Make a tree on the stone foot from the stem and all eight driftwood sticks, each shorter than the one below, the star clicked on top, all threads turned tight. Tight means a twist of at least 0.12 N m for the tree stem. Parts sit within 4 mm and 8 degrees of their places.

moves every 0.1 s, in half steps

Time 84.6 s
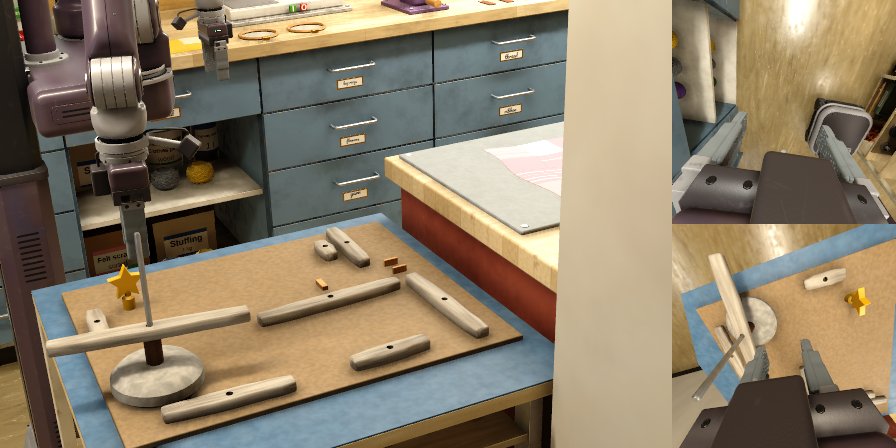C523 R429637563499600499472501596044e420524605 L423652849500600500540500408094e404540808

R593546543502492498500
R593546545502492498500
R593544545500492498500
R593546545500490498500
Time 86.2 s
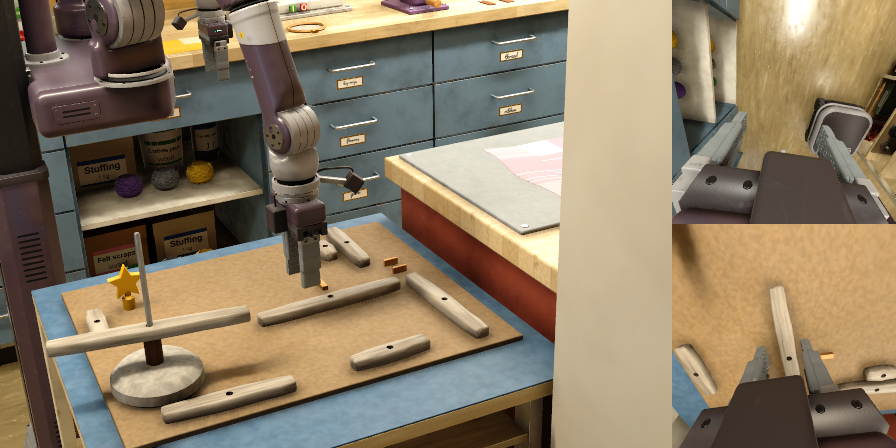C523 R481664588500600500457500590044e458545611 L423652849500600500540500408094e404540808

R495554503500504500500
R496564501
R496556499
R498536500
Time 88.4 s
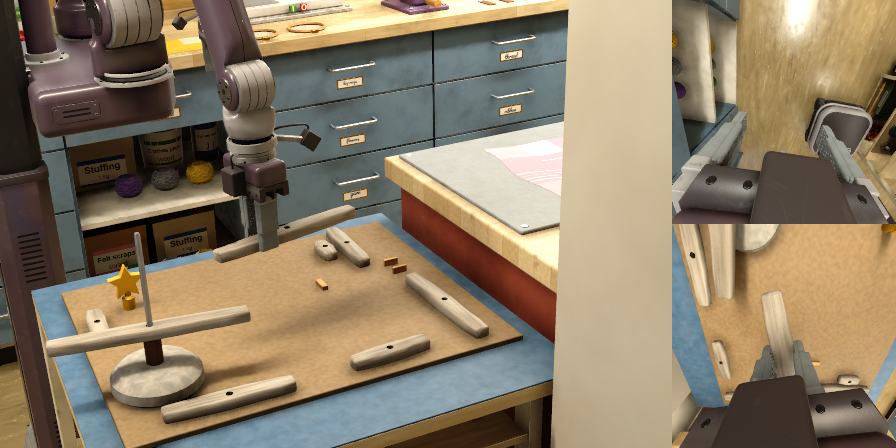C523 R468644578501600500442501581026e443528610 L423652848500600500540500408094e404541808

R440406453500476502500
R437410449500480502500
R431418444500482502500
R422434438502486502500
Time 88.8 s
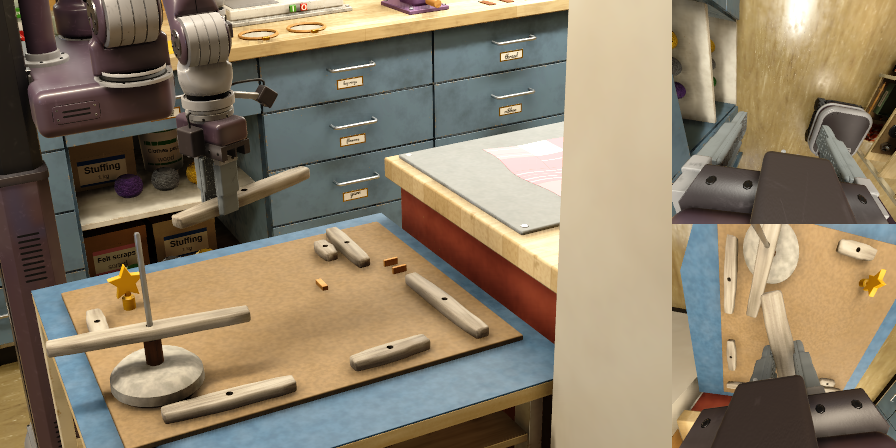C523 R454623566501600500429501570026e432518612 L423652849500600500540500408094e404541808

R414452433
R409472429500500502500
R408488424500504502500
R406502424500506502500
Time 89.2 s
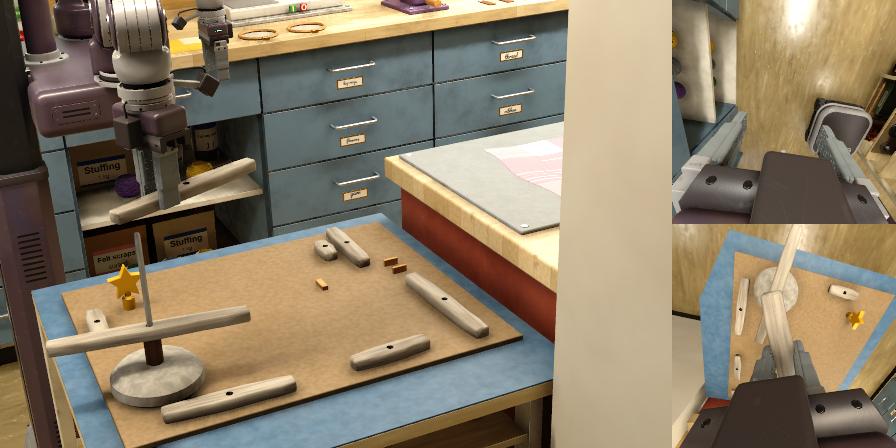C523 R436616552501600501427500568026e424518606 L423652848500600500540500408094e404541808

R409510427500508502500
R424510439
R442506453498504502500
R467502475
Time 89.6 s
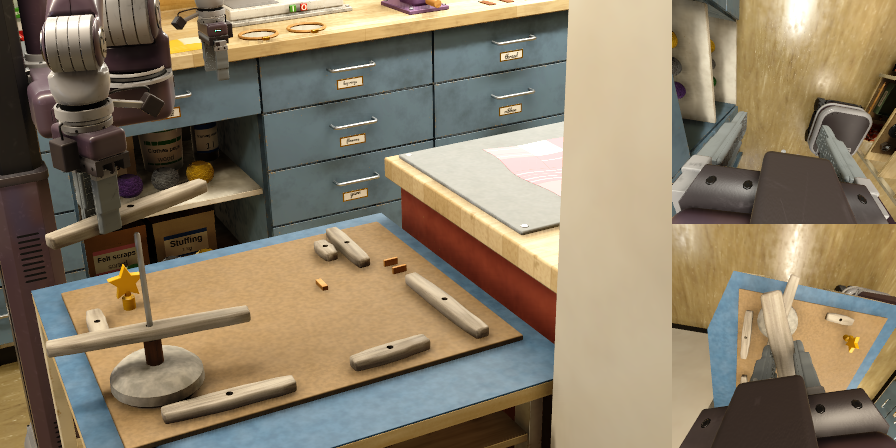C523 R422618541501600501430500571026e417525598 L423651848500600500540500408094e404541808

R487500492
hold
hold
R514500490
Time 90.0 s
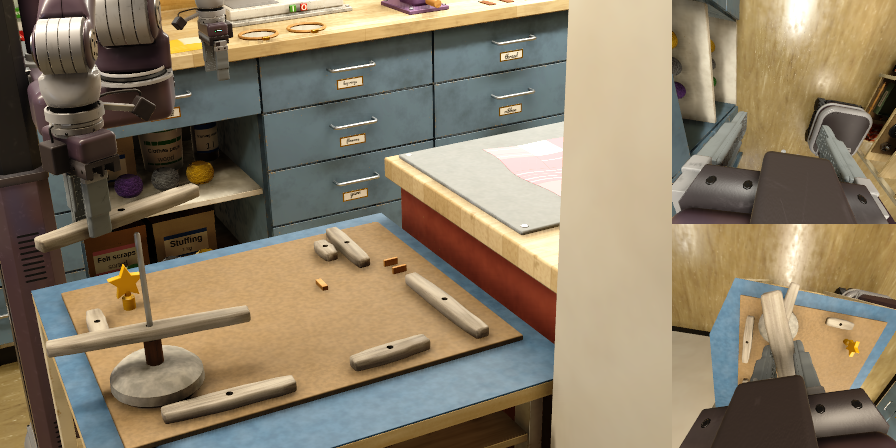C523 R419618539500600500430500572026e416525598 L423652848500600500540500408094e404541808

R523500479
R525502477
R518504484
R509508493e505504491
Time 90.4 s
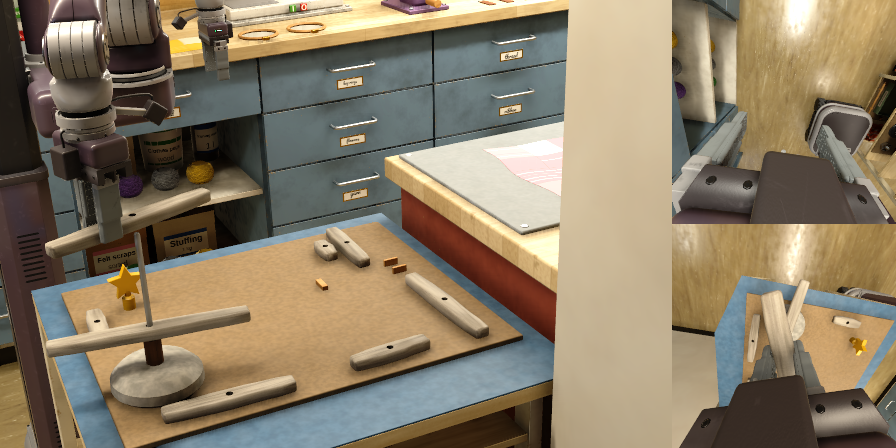C523 R424619535500600500430500572026e418528595 L423651848500600500540500408094e404541808

R502512498e501498490 Le502498500
R498514500
R498518502
R500532502
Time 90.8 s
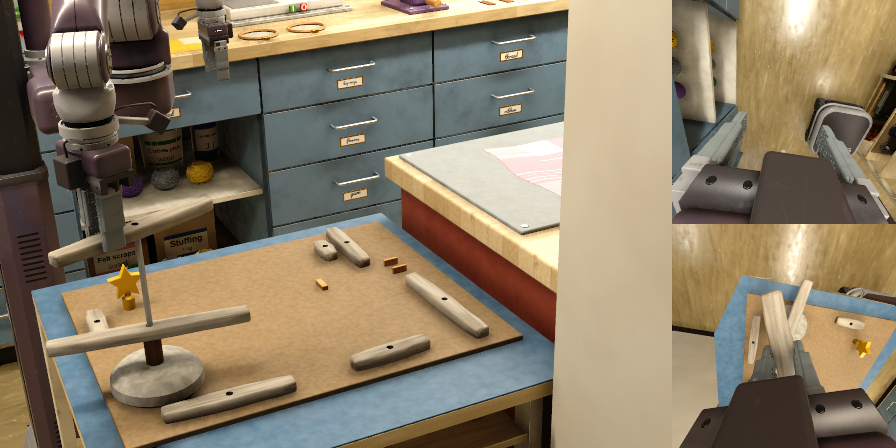C523 R424622534500600500430500572026e418529593 L423652848500600500540500408094e405540808

R500550500
R500574500
R500592500
R500598500
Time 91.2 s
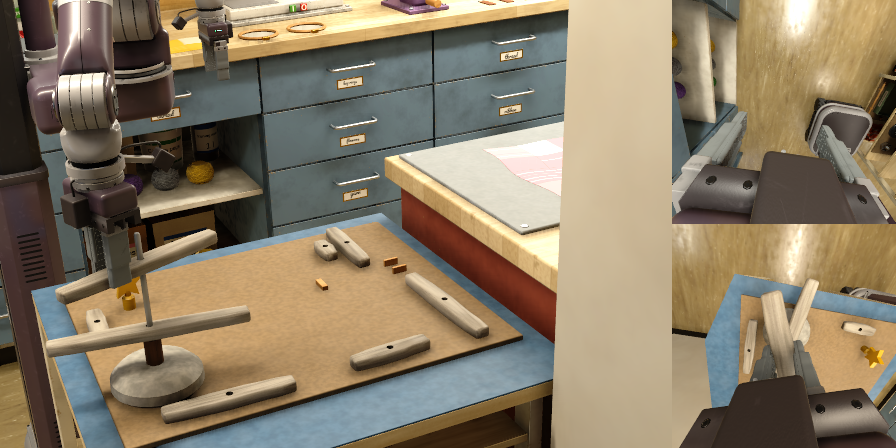C523 R424637534500600500430500572026e419537589 L423652848500600500540500408094e405540808

R500594500
R500576500
R500554502
R498528502
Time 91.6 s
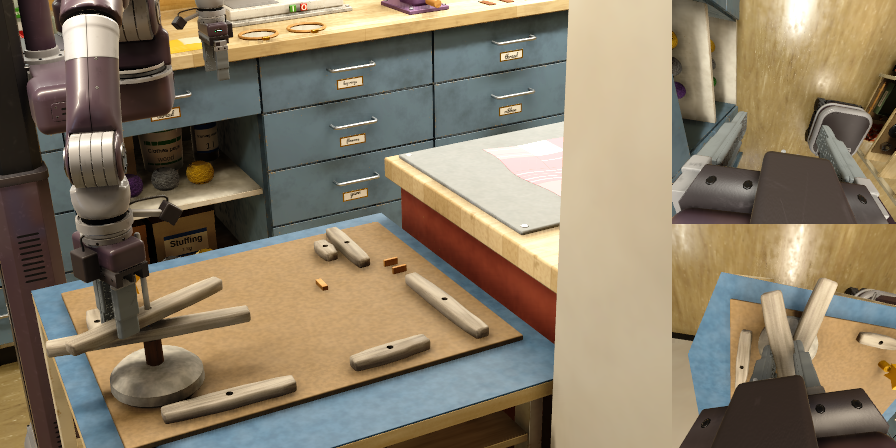C523 R424652534500600500430500572026e419548585 L423651848500600500540500408094e405540808

hold
hold
hold
R500500500500500500518
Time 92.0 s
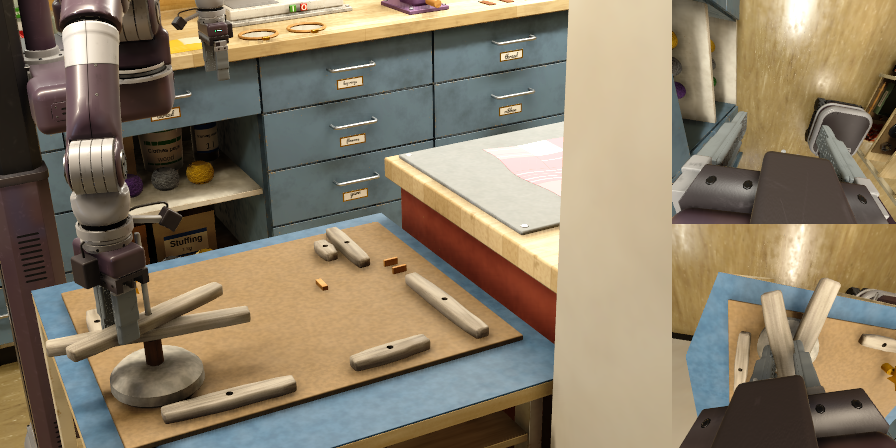C523 R424655534500600500430500572026e419549584 L423652848500600500540500408094e405540808

hold
R500498500
hold
R502484498
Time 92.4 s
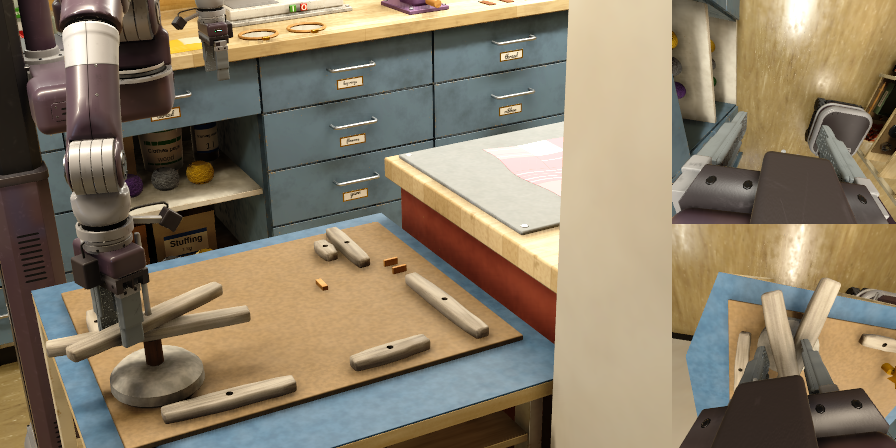C523 R424655534500600500430500572044e419549584 L423651848500600500540500408094e405540808

R507458493
R526448475500498500500
R556462449500494500500
R572482446500482500500
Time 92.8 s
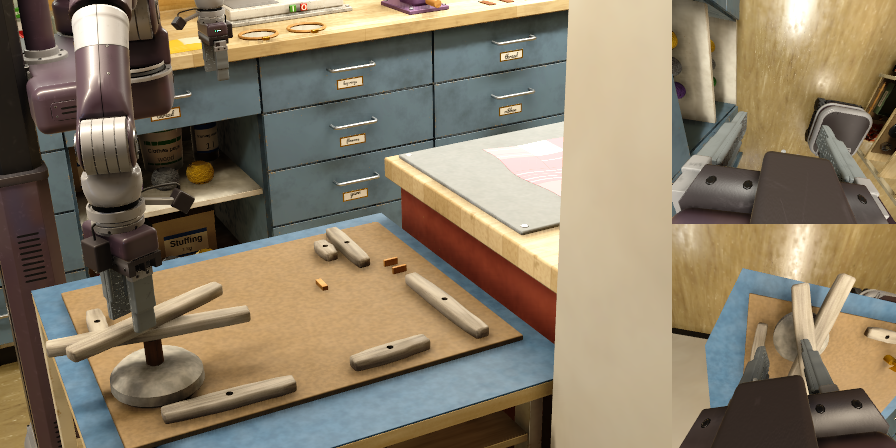C523 R432646527500600500428500569044e422548584 L423652849500600500540500408094e405540808

R573494468500464500500
R563496495500450500500
R550496515500444500500
R541496524500442500500
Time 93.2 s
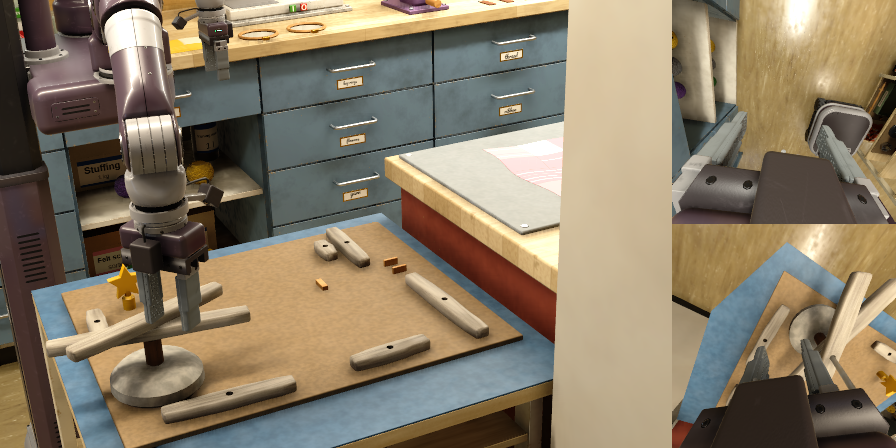C523 R444646526500600500408500540044e430552583 L423651848500600500540500408094e405540808

R537498527500442500500
R534498529500442500500
R534498529500442500500
R534498529500442500500
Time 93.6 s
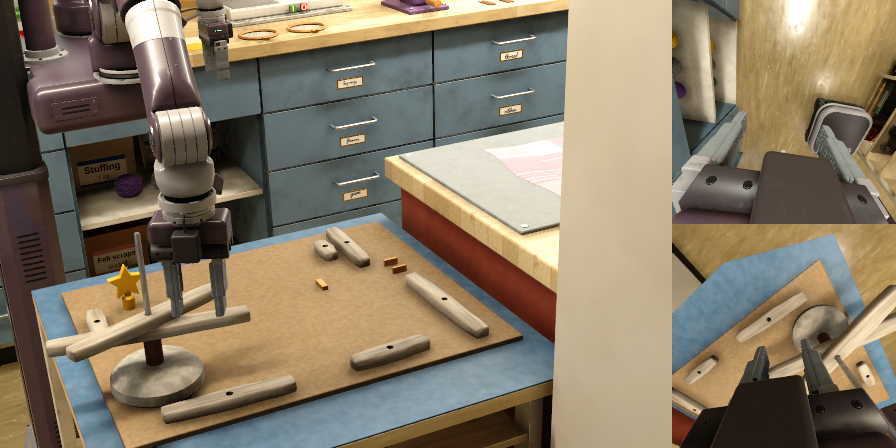C523 R452646532500600500400500499044e434549586 L423651848500600500540500408094e405540808

R534498529502442500500
R534498529502442500500
R536498529500442500500
R534498529500442500500
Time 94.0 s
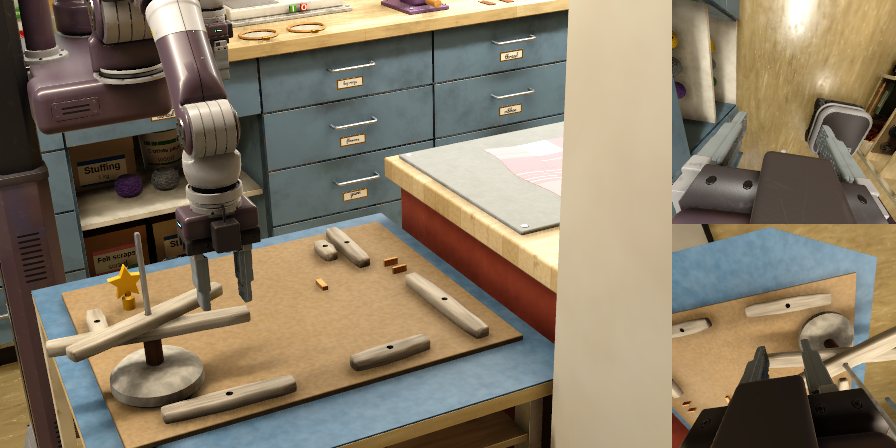C523 R459646538499600500409499458044e439546589 L423651848500600500540500408094e405540808

R534500529502442500500
R535498527502442498500
R534498529500442500500
R534498529500442500500
